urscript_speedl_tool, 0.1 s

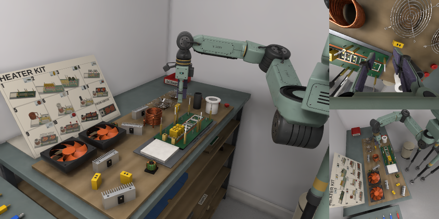R 89 403 1003, 0 100 -1, 18 1 98, 46. Base. Camera 514, 2 42 91, 100 -4 0

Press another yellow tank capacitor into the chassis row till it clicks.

speedl(in_tool([0.032, 0.116, 0.083, -0.06, -0.01, 0.80]), a=5)
rq_move(158)
set_base([0.000, 0.000, 0.00])
